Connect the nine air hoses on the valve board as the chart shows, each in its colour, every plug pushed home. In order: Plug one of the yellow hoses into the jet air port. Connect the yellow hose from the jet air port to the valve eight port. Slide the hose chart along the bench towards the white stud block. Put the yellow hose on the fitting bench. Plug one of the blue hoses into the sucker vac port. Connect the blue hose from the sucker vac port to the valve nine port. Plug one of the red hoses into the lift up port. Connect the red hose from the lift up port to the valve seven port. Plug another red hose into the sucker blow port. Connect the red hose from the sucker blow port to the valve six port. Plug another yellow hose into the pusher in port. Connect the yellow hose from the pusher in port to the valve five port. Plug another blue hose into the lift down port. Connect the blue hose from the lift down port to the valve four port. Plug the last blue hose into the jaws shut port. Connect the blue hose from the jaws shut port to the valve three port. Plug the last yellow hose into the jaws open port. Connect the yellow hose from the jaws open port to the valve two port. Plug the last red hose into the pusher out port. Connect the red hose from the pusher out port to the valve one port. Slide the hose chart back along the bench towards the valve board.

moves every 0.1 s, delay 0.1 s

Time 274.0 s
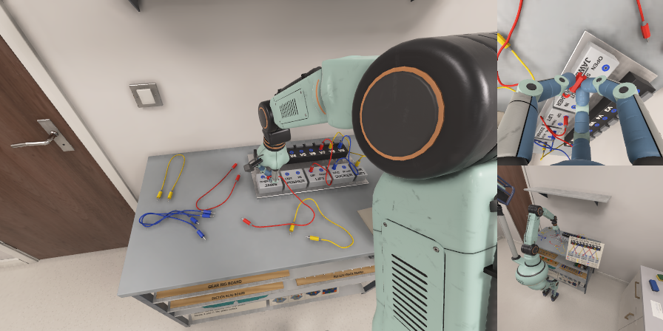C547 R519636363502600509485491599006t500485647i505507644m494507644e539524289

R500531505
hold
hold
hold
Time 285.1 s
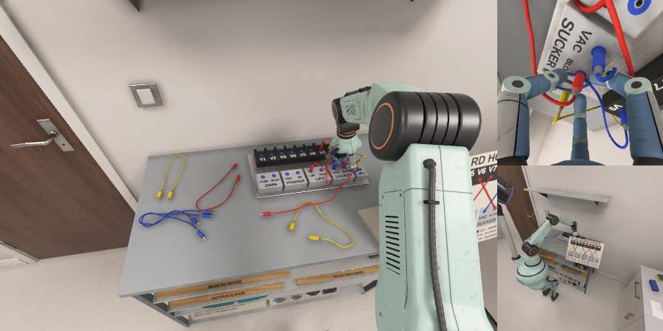C547 R593648389530596500486504599040t500470647i522513645m476514646e562548313

R500476500500500501500i513507501m498501501
R500466499500501506500i503502500m501500500
R501459499499501510500t500499500i496498500
R502455499499500513500t500502500i493496500
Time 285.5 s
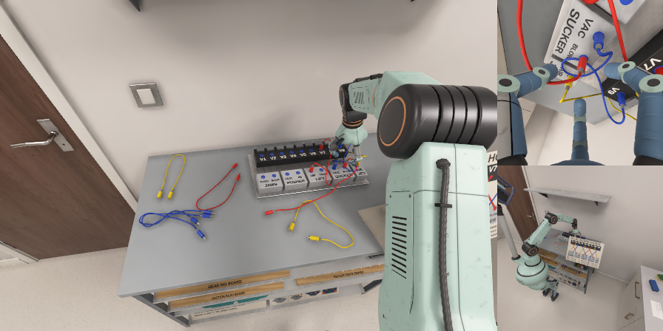C547 R593636389524597500487503599060t500461646i535520646m471517647e563543310

R502459499500499514500t500503500
R501474500501499509500t500505500
Rt500504500
R500500500
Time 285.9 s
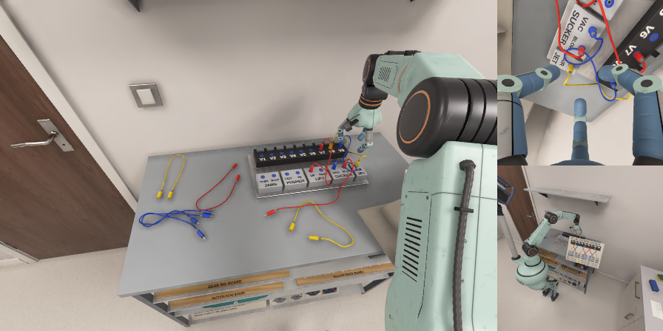C547 R593622389509600501486500599052t500465646i529517646m472517646e566540306

hold
hold
hold
hold
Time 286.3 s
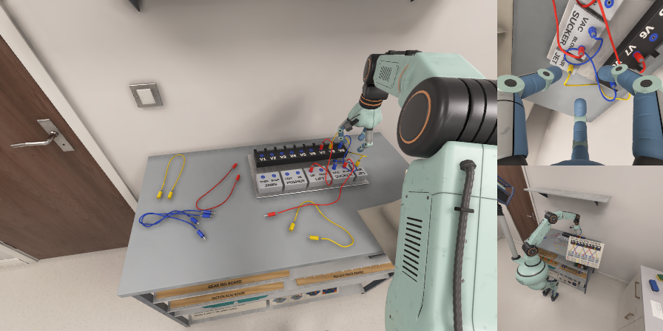C547 R593622389509600501486500599051t500467646i529517646m472517646e566540306

R501501500
hold
hold
hold
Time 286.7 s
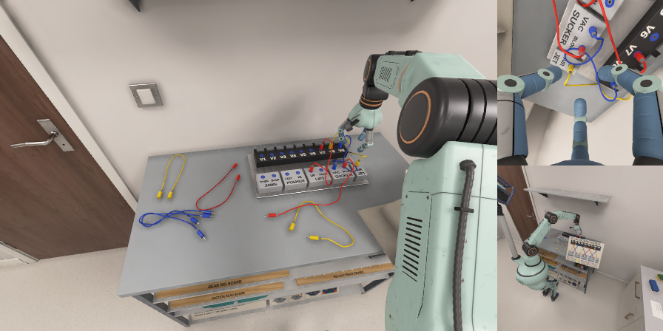C547 R593622389510600501486500599051t500467646i529517646m472517646e567540306

hold
hold
hold
R500514500497500498500t500508500i493496500m507496500
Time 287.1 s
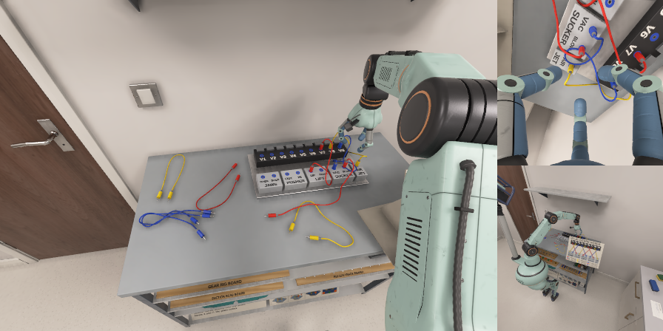C547 R593622389510600501486500599051t500467646i529517646m472517646e567540306

R500528500494500495500t500502500i497499500m502499500
R499534502494500494500t500507498i491495497m509495497
R499533501495500494500t500505500i496498500m504498500
R500528500496500496500t500504501m503498501
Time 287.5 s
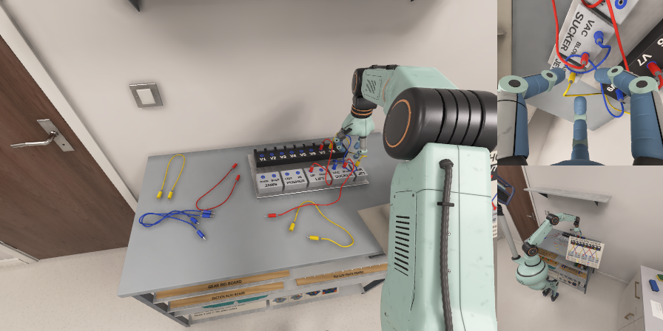C547 R593633389516598494486509599038t500472646i523514645m477513645e566545310

R500522500t500502501i499499501
R500519500t500502499i497498499m503498499
R500519500t500510496i489493495m511493495
R500519501t500503499i497498499m504498498
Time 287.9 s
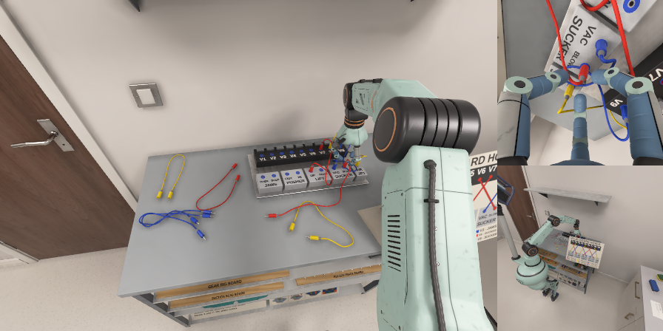C547 R594643389518598491486512598031t500476646i520512646m480512646e565551314

R500518501t500507498i492495497m509495497
R499512500t500495502i505503503m495503503
R499505500t500501500i498499500m502499500
R500500500t500495503i506503503m494504503
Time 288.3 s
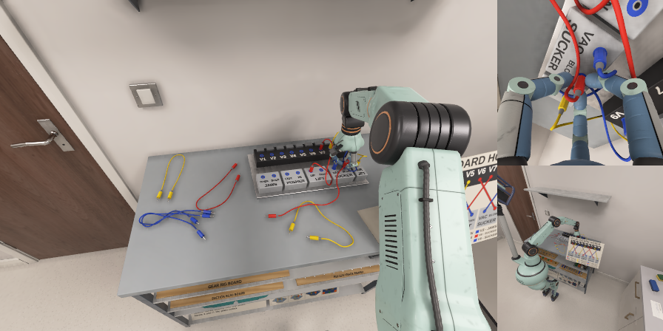C547 R593649389518598491486512598021t500479645i515509644m485509645e566554316

Ri505503502
Rt500498501
hold
Ri503502501m499500500
R499500501m499500500
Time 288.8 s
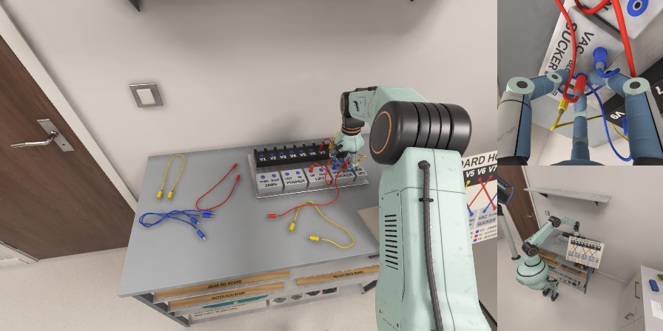C547 R594649389518598491486512598029t500477647i519511646m481512647e566553316

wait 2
R500500500
hold
Rt500505500i496498500m504497500
hold
Rt500505500i495497500m504498500
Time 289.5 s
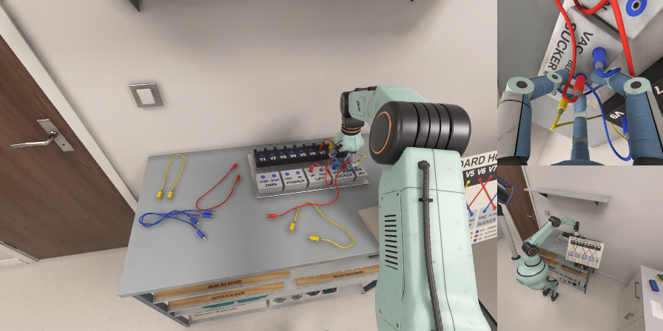C547 R593649389518598491486512598030t500477647i520512647m481511647e566554316

Rt500505500i495497500m505498500
Rt500505500i495497500m505498500
Rt500505500i495497500m504497500
Rt500505500i495497500m505497500
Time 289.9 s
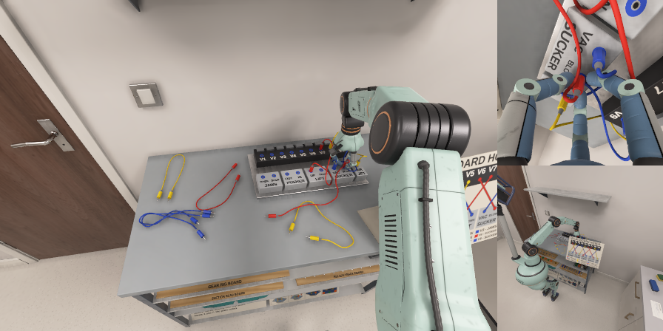C547 R593649389518598491486512598017t500484647i514509647m486508647e566554316

Ri495497500m505497500
Rt500500499m505497500
Rt500506497i493496496m506496497
Rt500515493i483490489m516491490
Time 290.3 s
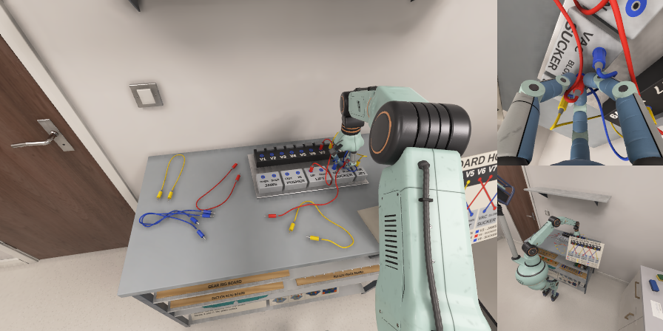C547 R593649389518598491486512598010t500485647i511506648m490506648e566553316

Rt500523488i474485481m525486481
Rt500524487i472484479m527485479
Ri473484479
hold
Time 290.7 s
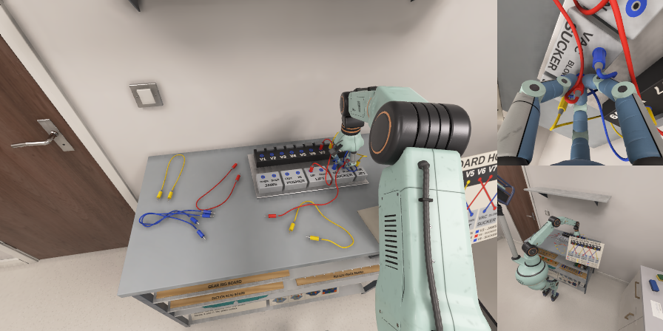C547 R593649389518598491486512598007t500488647i509506647m491506647e566554316

hold
R500499500
R500498500
R500497500
R500496501
R500495501
R500494500
R500494500
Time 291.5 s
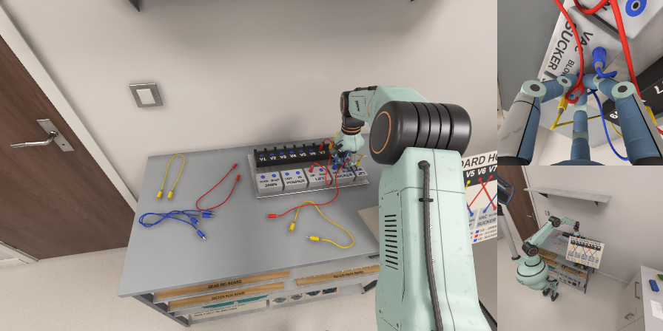C547 R593649389518598491486512598007t500488647i509506647m491506647e566553316

R500497500
R500499500
R500499500
R500498500
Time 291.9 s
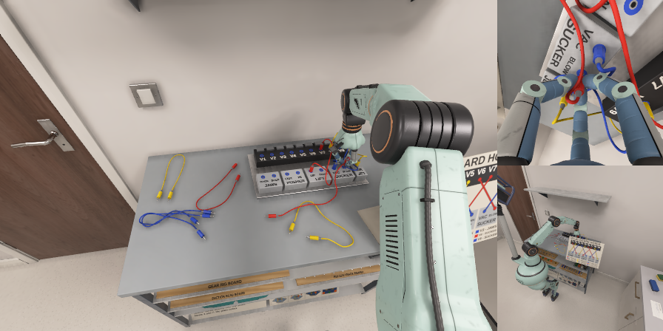C547 R593647389518598491486512598007t500489647i509507647m491506647e566553315

R500497500
R500497500
R500496500
R500496499
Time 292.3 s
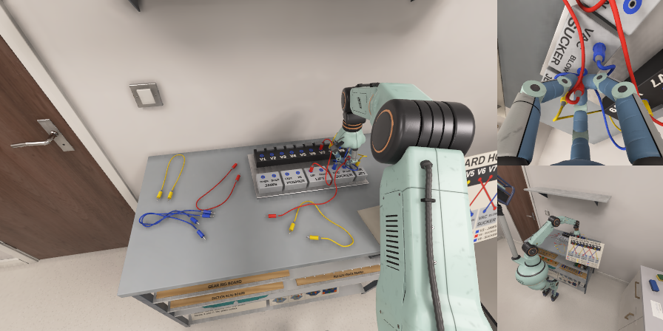C547 R593645389518598491486512598007t500489647i509507647m491506647e565552315

R500496499
hold
hold
hold
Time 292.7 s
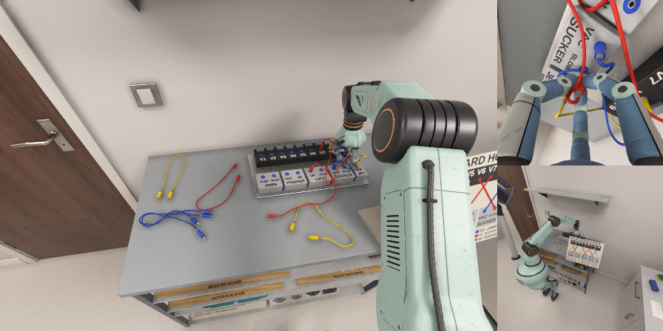C547 R593644389518598491486512598007t500489647i509507647m491506647e565551315

hold
R500499500
hold
R500500500501504500500
R501501500502510501500
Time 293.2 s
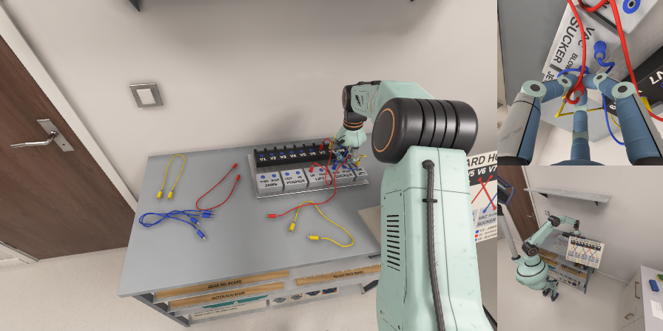C547 R593644389518598491487511598007t500489647i509507647m491506647e565551315

R502501500502513502500
R502501501502514502500
R502500501502515502500
R502500500502515502500
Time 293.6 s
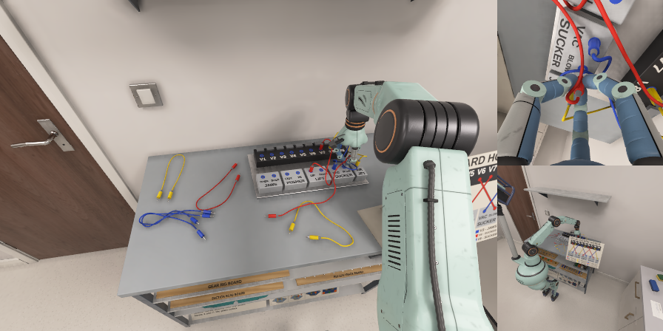C547 R594644389515599491506508599007t500489647i509507647m491506647e567552315

R502501500502514502500
R502501500502514502500
R502501501501510502500
R503501502500505501500
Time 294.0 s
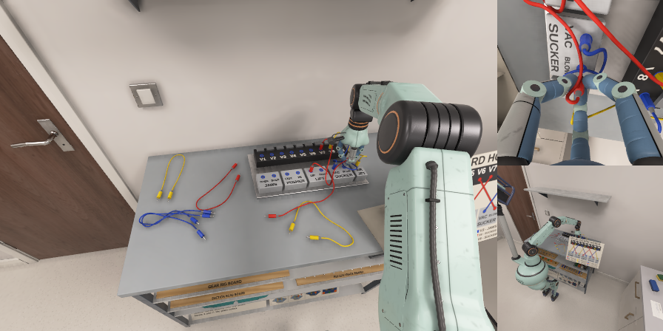C547 R595644389510599491527506596007t500489647i509507647m491506647e568553315

R503503502
R502505501
R501504500
hold
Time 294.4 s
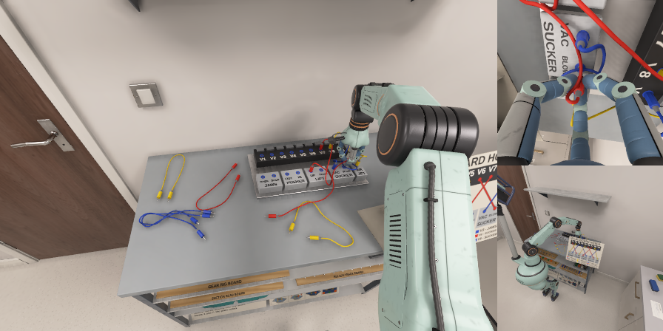C547 R596646390509599491529506595007t500489647i509507647m491506647e569555316

R497500498
R493500496
R490500494
R489500494
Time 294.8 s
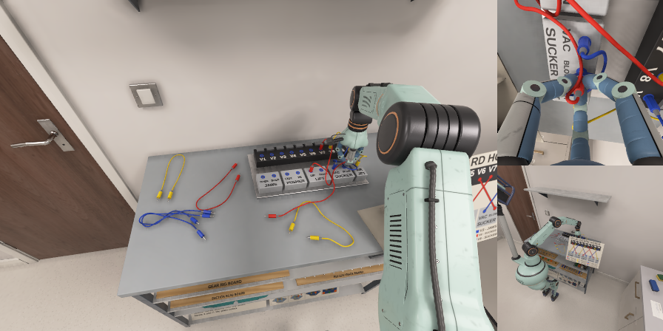C547 R594646389509599491529506595007t500489647i509507647m491506647e569554315

R489500495
R489501495
R492500496
hold
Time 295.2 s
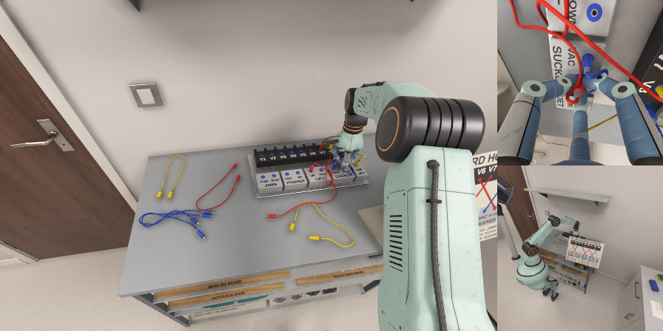C547 R589646386509599491529506596007t500489647i509507647m491506647e566550314

R501498500
R503496502
R506495503
R508498504
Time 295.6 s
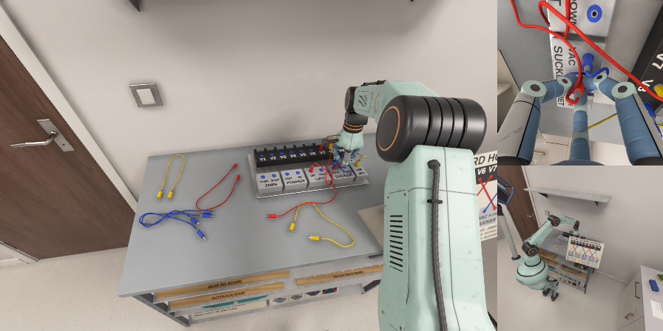C547 R590645387509599491529506596007t500489647i509507647m491506647e566550314

R509499504
R508500505
R506500504
hold
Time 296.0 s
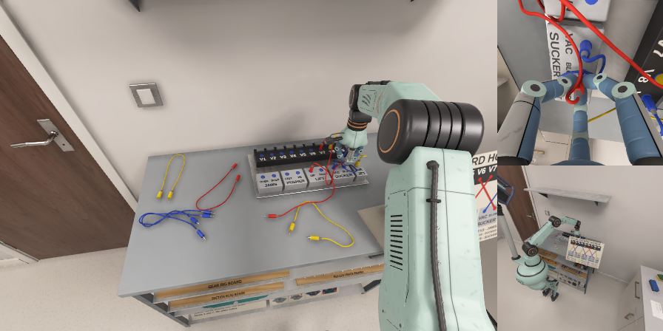C547 R593645388509599491529506596007t500489647i509507647m491506647e568552315

hold
hold
hold
hold
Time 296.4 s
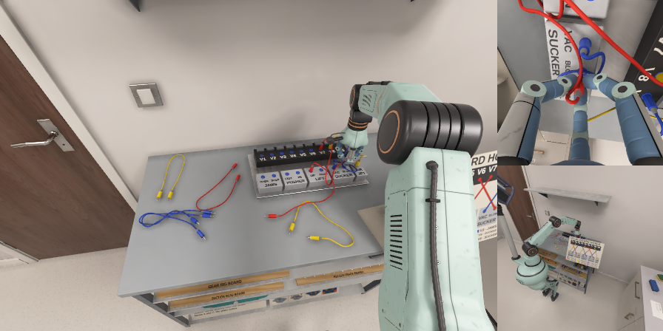C547 R594645389509599491529506596007t500489647i509507647m491506647e568553315

hold
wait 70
R505501497
R509502494500500501500
R508503493
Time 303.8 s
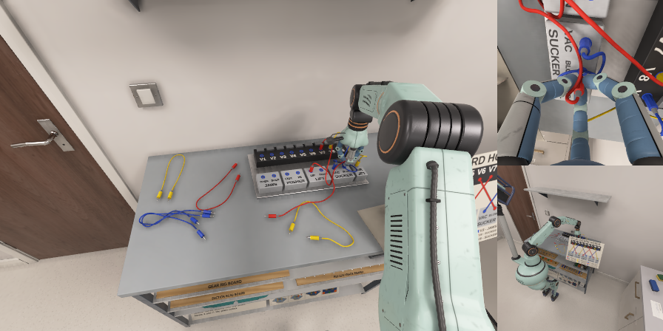C547 R594645388509599491529506596007t500489647i509507647m491506647e569552315

R505504493
R505503488
R506501483
R507500479
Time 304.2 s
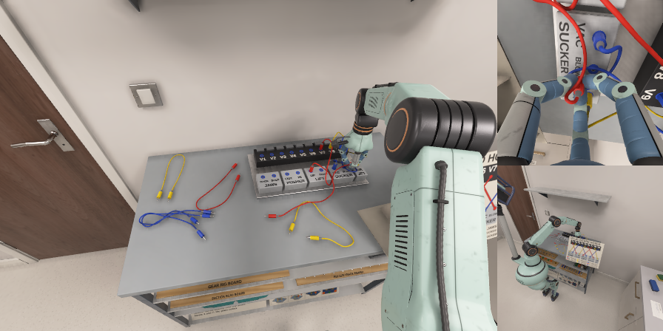C547 R597646384508599491529507596007t500489647i509507647m491506647e570550313

R507500479
R506503483
R504505487
R504504485
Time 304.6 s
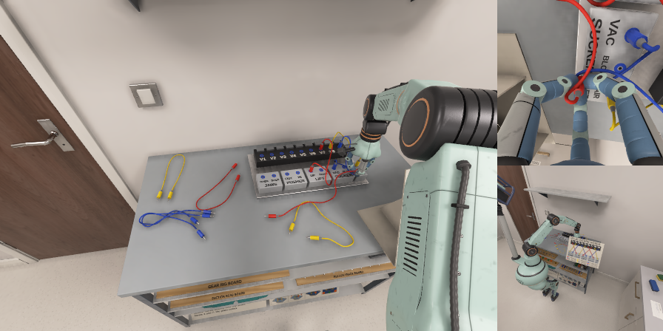C547 R600647376508599491529506596007t500489647i509507647m491506647e571544308

R505501483
R504500489
R501500496
hold
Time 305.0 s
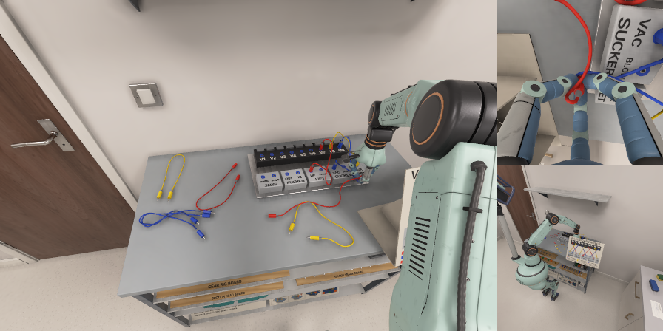C547 R602648370508599491529506596007t500489647i509507647m491506647e571540306

hold
hold
hold
hold
R500498503497499500500
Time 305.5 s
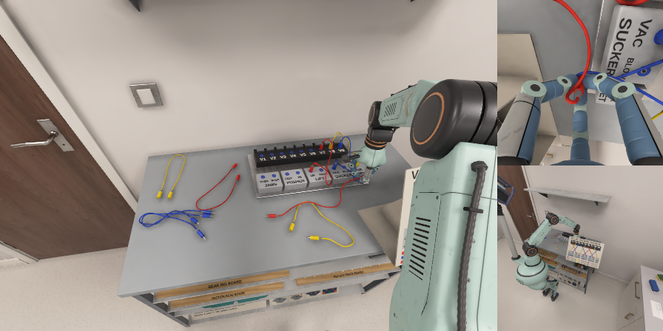C547 R601648370508599491529507596007t500489647i509507647m491506647e571540305

R500497505495499500500
R499495504496500500500
R499492501
R500490500
